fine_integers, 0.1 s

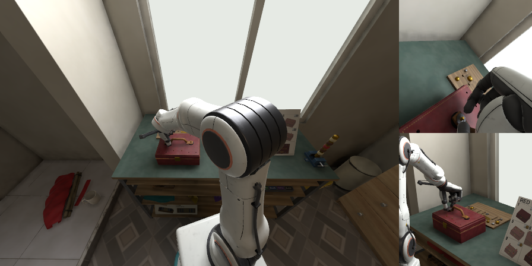R 628 147 114, 3 -9 -100, 100 9 2, 8, tips 24 45 155, 25 86 157, 9 63 92, -14 59 82, -31 58 74. Base. Camera 21 132 708, 70 -22 -68, -30 -95 0
62841,14742,11351,20565,22582,-705,826,2405,4508,15483,2543,8640,15687,945,6287,9236,-1409,5935,8203,-3061,5817,7416,0,0,0

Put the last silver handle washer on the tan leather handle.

63571,14364,13969,20468,22871,-528,843,2417,4524,15481,2463,8778,15688,845,6187,10236,-1409,5735,9103,-2961,5617,8216,-3,4,0
